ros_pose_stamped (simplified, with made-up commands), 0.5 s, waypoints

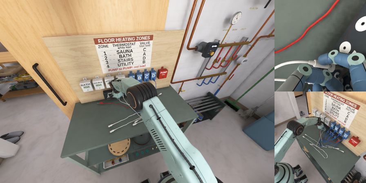R 707 183 47, 38 -1 -93, 93 -4 38, 18, tips 0 27 100, 11 -1 132, -12 0 133. Base. Camera 52 186 685, 72 -21 -66, -28 -96 0
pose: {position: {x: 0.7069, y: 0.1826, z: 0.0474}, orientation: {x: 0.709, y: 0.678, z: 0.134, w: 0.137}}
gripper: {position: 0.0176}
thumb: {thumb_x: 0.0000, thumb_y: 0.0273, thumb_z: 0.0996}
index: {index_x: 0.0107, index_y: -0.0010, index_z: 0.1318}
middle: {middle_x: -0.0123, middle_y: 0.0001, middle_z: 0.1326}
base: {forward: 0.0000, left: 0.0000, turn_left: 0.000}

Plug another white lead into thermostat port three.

pose: {position: {x: 0.7120, y: 0.1824, z: 0.0487}, orientation: {x: 0.708, y: 0.679, z: 0.134, w: 0.138}}
gripper: {position: 0.0193}
thumb: {thumb_x: 0.0000, thumb_y: 0.0284, thumb_z: 0.1016}
index: {index_x: 0.0198, index_y: 0.0033, index_z: 0.1336}
middle: {middle_x: -0.0192, middle_y: 0.0037, middle_z: 0.1325}
base: {forward: 0.0001, left: 0.0000, turn_left: 0.000}
